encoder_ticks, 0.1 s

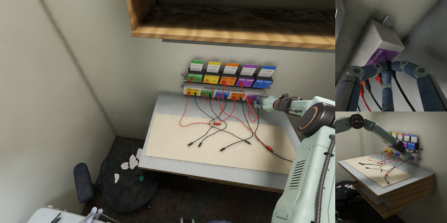R joints 29 64 60 -104 -35 -101, 746 -266 907, 74 21 -64, -63 -14 -77, 10, tips 0 -17 147, 13 2 144, -7 -6 141. Torso joints 306. Base. Head 8 50. Camera 46 221 1555, 64 9 -77, 14 -99 0
2375,2775,2730,870,1644,893,10,0,-17,147,13,2,144,-7,-6,141,306,0,0,2048,2140,2616

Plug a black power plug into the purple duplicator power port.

2374,2782,2715,859,1643,907,11,0,-17,147,-8,-7,131,12,-5,131,306,0,0,2048,2140,2616
